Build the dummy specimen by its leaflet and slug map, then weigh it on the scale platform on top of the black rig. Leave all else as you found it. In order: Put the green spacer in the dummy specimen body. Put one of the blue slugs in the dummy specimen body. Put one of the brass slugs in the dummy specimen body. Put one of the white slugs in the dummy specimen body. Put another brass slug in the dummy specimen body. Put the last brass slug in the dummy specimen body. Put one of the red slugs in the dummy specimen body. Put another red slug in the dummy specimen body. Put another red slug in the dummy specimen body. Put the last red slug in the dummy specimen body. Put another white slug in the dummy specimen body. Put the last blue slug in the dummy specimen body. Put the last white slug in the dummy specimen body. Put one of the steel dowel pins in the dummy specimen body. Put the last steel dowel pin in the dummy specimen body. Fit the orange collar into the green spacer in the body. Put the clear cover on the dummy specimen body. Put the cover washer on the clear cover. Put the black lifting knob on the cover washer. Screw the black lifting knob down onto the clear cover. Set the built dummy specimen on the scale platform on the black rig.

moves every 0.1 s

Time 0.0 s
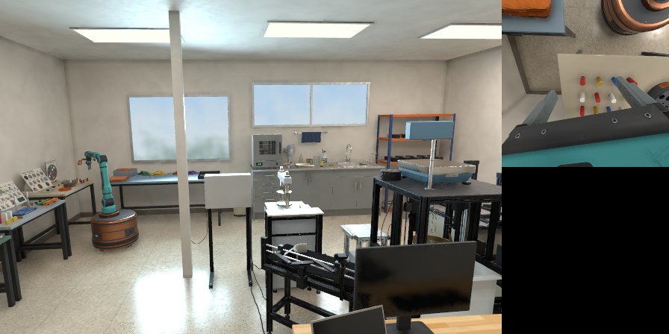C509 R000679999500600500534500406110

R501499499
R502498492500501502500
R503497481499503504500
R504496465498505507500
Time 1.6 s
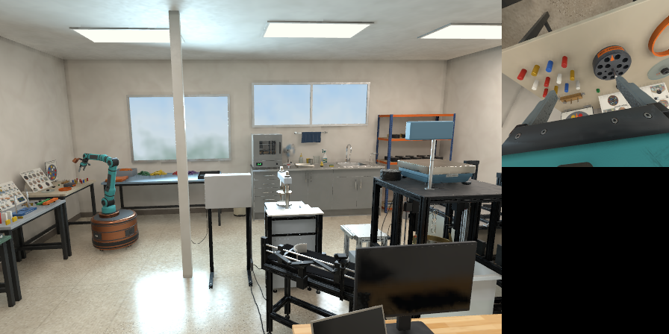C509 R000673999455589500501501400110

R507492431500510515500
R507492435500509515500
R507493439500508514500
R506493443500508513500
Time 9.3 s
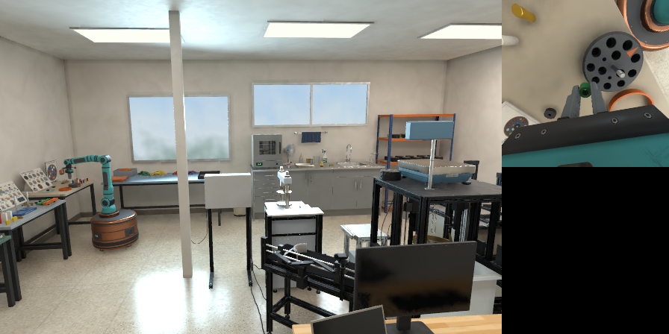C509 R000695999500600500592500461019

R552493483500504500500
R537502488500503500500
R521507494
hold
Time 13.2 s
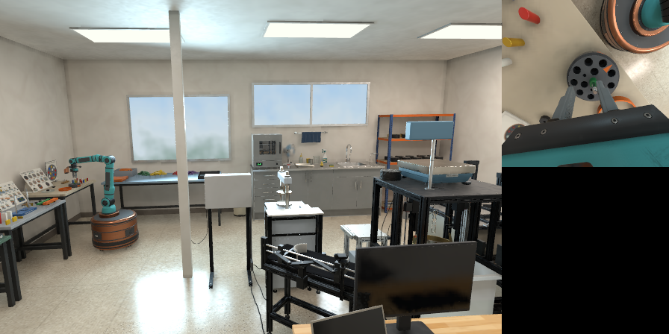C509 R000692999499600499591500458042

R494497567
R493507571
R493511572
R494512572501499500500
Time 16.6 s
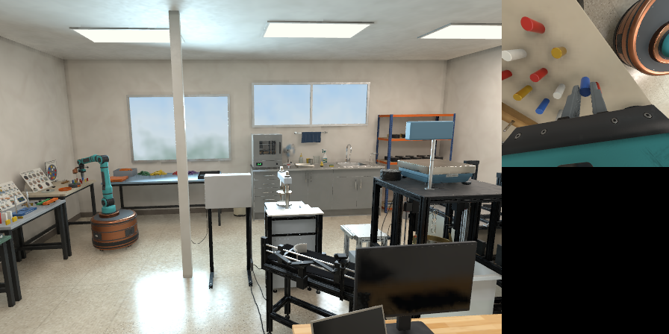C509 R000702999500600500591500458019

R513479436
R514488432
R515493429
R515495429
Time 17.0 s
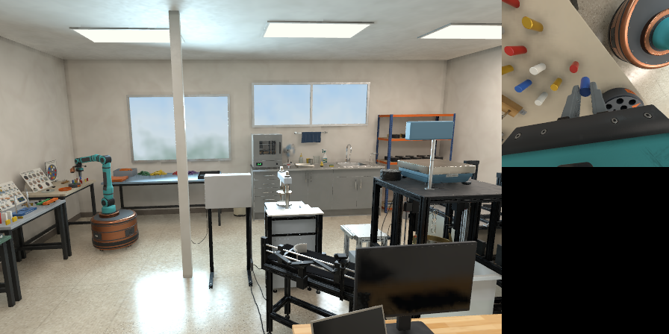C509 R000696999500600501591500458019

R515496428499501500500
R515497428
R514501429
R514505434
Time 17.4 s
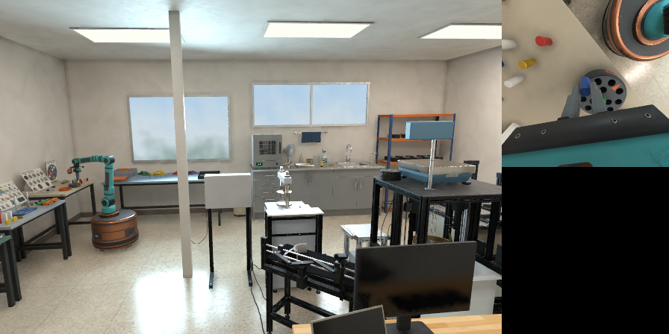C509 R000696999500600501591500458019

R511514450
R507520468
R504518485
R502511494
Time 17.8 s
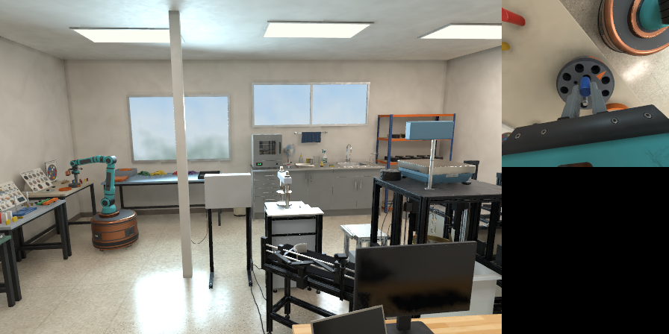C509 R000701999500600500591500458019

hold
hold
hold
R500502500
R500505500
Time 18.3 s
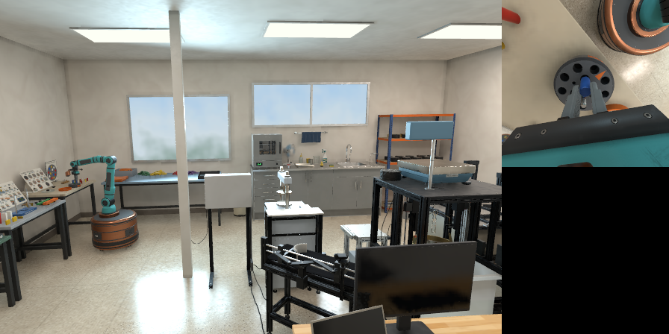C509 R000702999500600500591500458019

R500508500
R501510500
R501513500
R501517500
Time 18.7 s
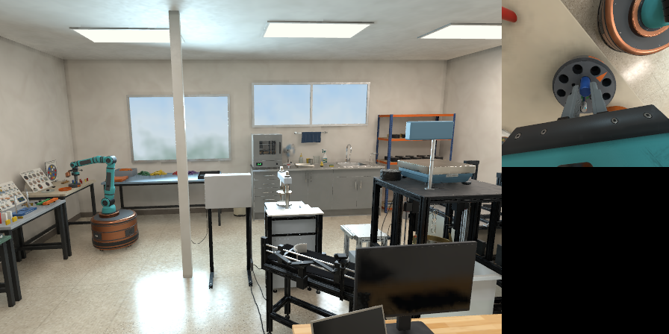C509 R000705999500600500591500458019

R501520500
R501520500
R501515500
hold
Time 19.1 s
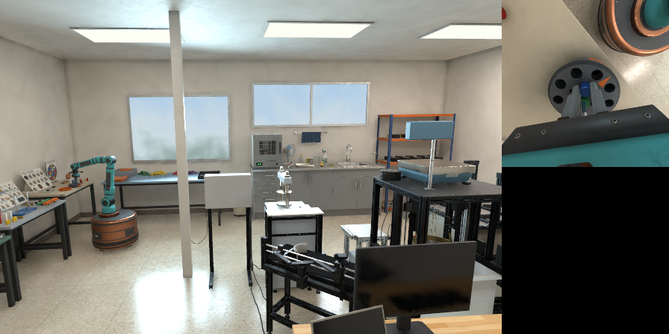C509 R000712999500600500591500458019

hold
hold
R501501500500500500510
R501501500500500500506
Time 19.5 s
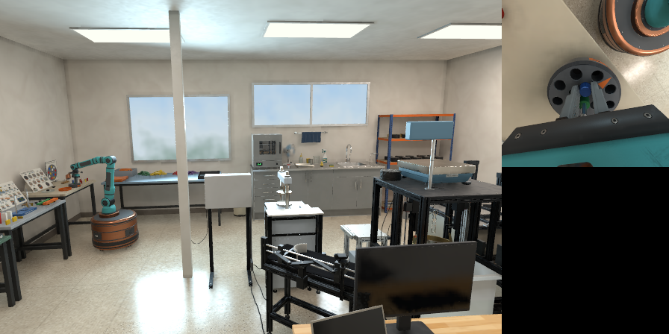C509 R000712999500600500591500458029

R501498500
R501488501
R499476503
R492465513500499500500
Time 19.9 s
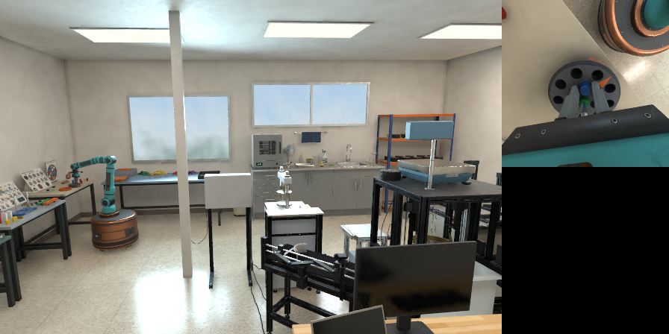C509 R000710999500600500591500458025

R484460525500497500517
R475468540500496500500
R468480550500494500500
R464491557501494500500
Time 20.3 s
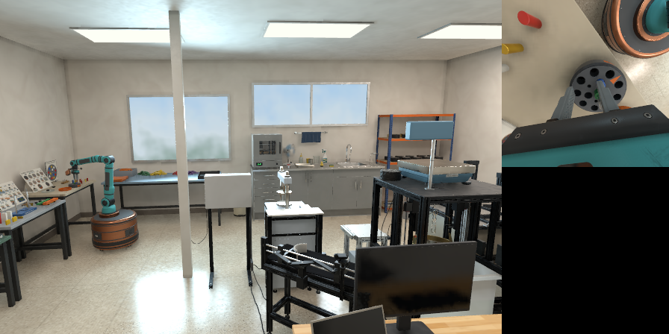C509 R000700999500600499592500461042

R462498560501494500500
R462500561501494500500
R463502560501493500500
R464505559501493500500
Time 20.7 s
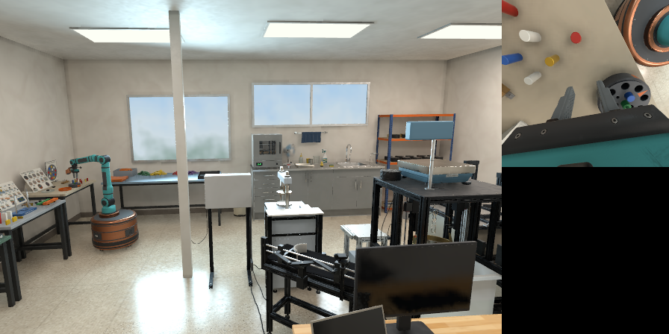C509 R000699999500600499594500467042

R466510555501494501500
R474517541501496501500
R484522525
R494518511
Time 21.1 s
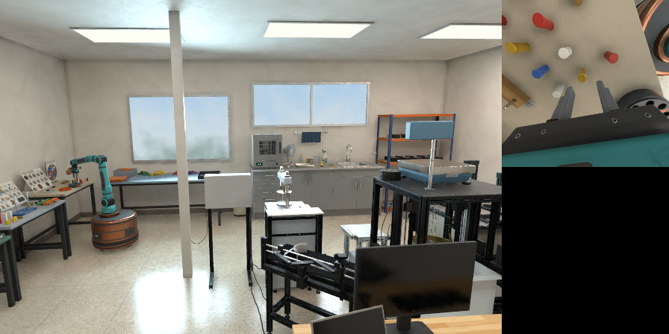C509 R000704999500600499596500473042

R499510504501499500500
hold
hold
hold
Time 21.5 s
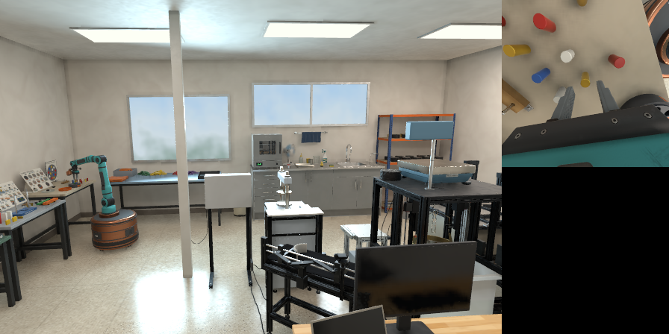C509 R000707999500600500596500473042

R501507499
R501515500
R501522500
R501522500
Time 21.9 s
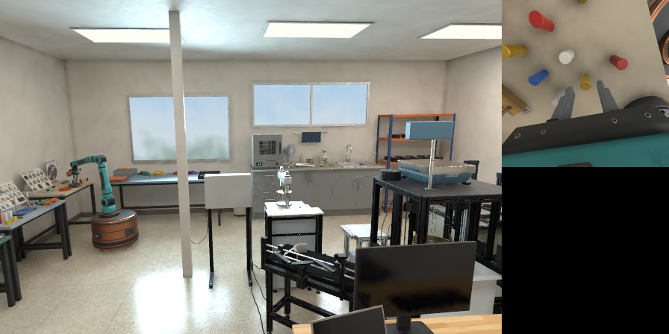C509 R000711999500600500596500473042

R502515499
R501507499
hold
R501500500500500500472
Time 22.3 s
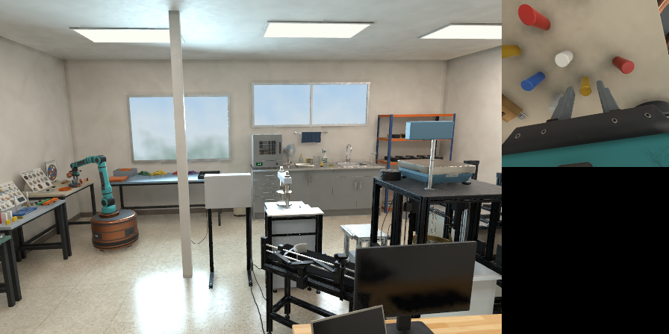C509 R000715999500600500596500473042

hold
hold
hold
R502497499
R502487498500500500493
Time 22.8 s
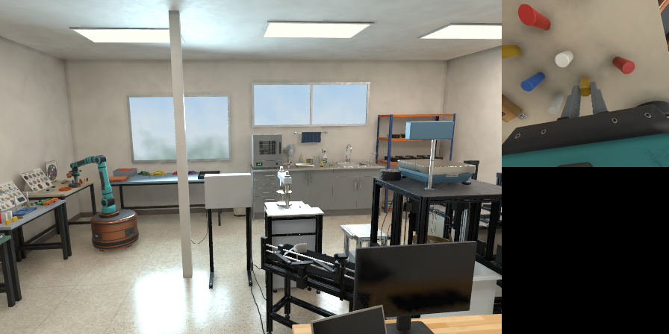C509 R000715999500600500596500474019

R503474496500500500504
R507458486500499501500
R513448474500498501500
R520451459500496500500
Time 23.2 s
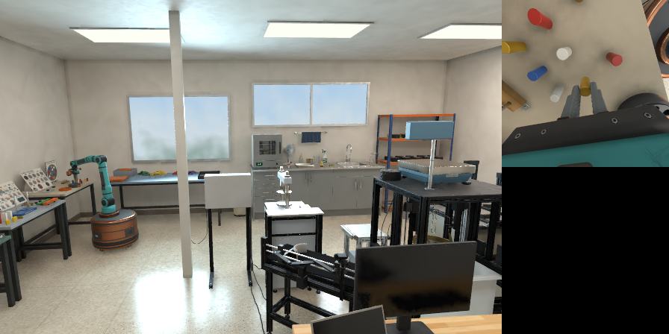C509 R000707999500600500597500474019

R526458447500495500500
R529466440500494500500
R531471436499494500500
R531472435499494500500
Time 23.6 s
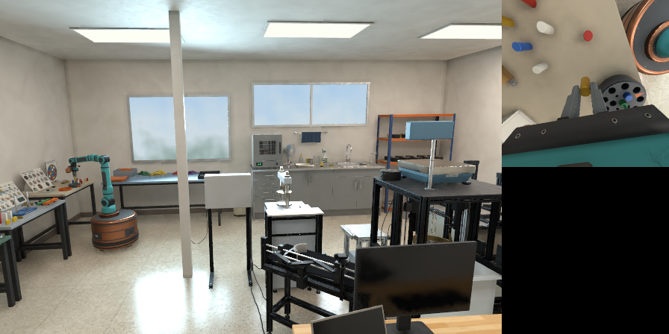C509 R000693999500600501598501480019

R531474435499494500500
R532474435499494500500
R532476435499494500500
R531484437499495500500
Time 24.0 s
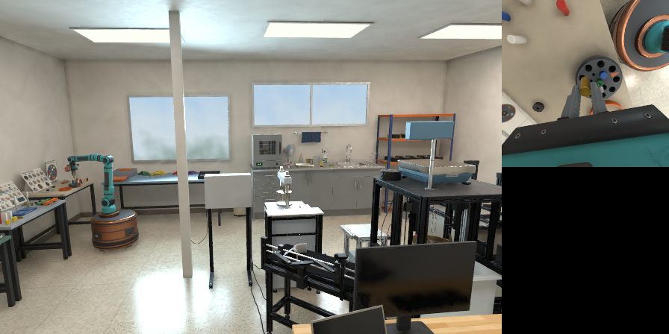C509 R000686999499600500599501486019

R528498442499495500500
R521523458
R512545475
R505553490
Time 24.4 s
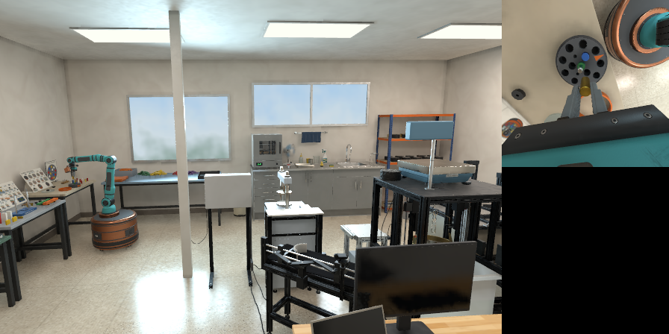C509 R000689999499600500600501491019

R502547497
R502529499500500500500
R502514500
hold
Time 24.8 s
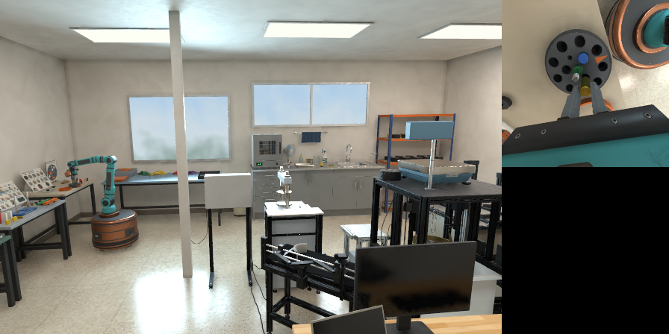C509 R000701999500600500600500491019

hold
hold
hold
R501502500
R501505500
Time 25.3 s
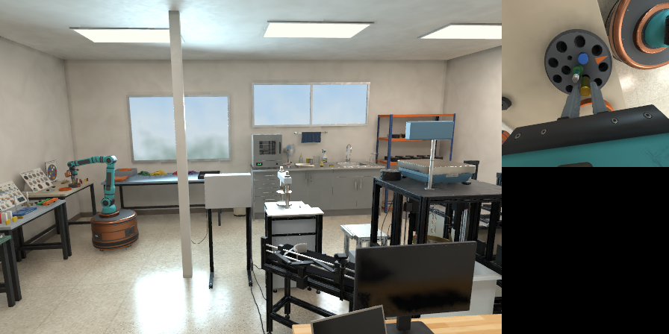C509 R000702999500600500600500491019

R501508500
R501509500
R501513500
R501516500
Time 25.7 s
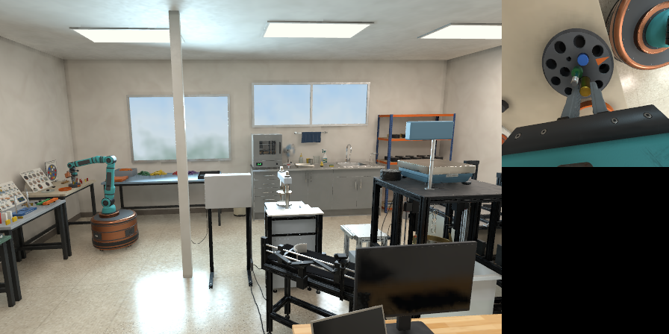C509 R000705999500600500600500491019

R501520500
R501520500
R501514500
hold
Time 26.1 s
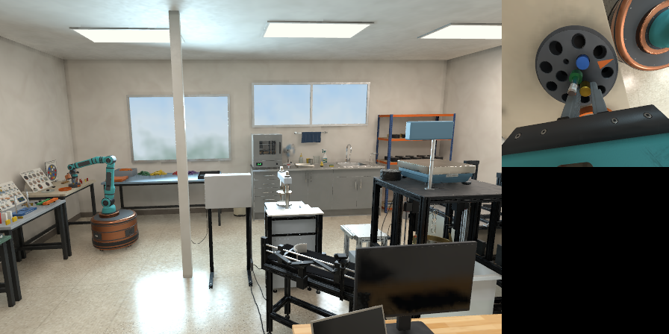C509 R000712999500600500600500491019

hold
hold
R501500500500500500510
R501500500500500500506
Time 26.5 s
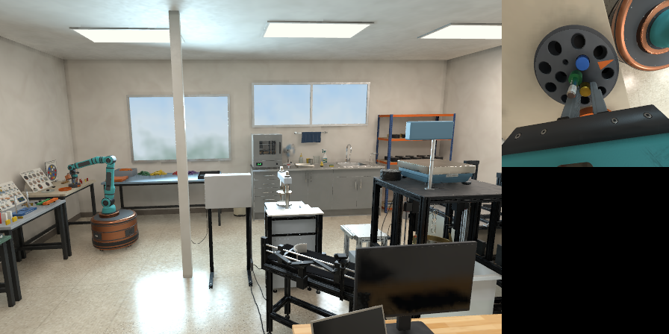C509 R000712999499600500600501491020

hold
hold
R501497500
R501487500
R501474501
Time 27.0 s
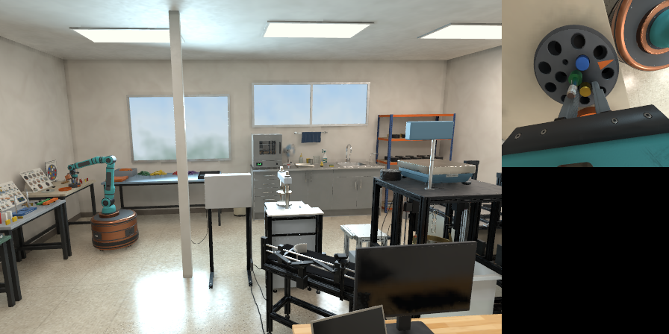C509 R000712999499600500600500491025

R498456503500501500500
R494444508500503500500
R483445521500507499500
R473455534500511499517
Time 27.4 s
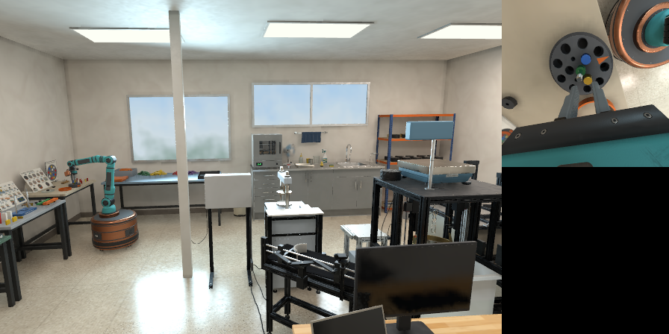C509 R000697999499600500599501488025

R463475546500515499500
R458492553500518500500
R455504556501519500500
R454510558501520500500
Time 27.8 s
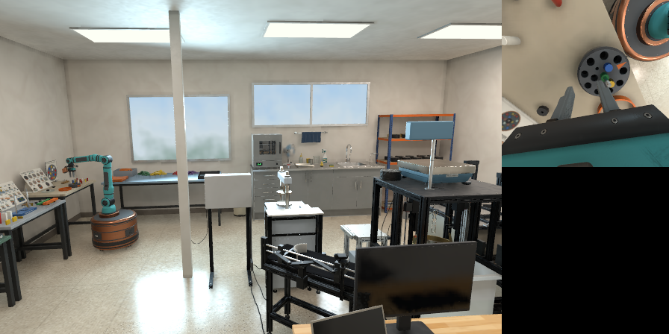C509 R000691999500600499596500471042

R454512558501520500500
R453513558501520501500
R454513557501520501500
R454514557501519501500
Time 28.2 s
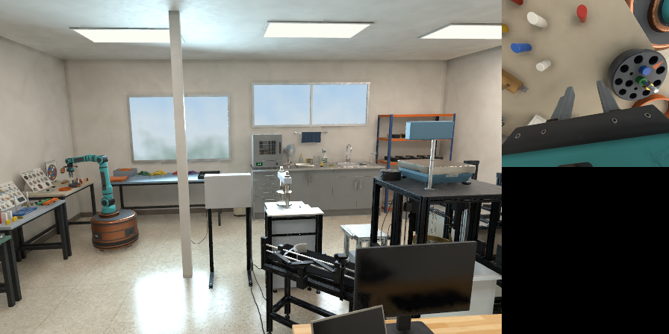C509 R000695999500600499587500451042

R455517556501519500500
R458520552501518500500
R468525539501513500500
R480527525501508501500
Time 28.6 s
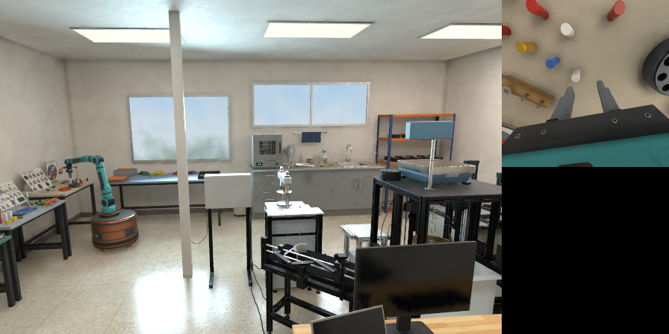C509 R000701999501600500576499435042

R492521512501504501500
R498512505
hold
hold
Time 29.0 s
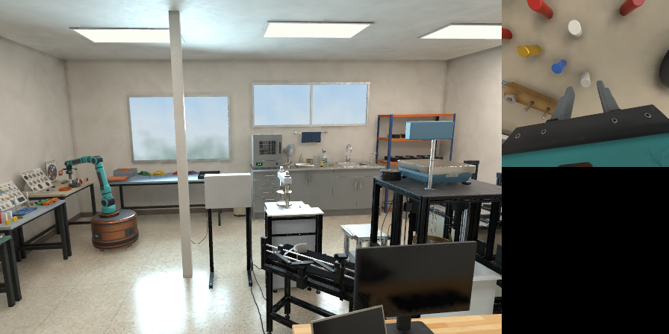C509 R000707999500600500574500432042

hold
hold
R501507499
R501515499
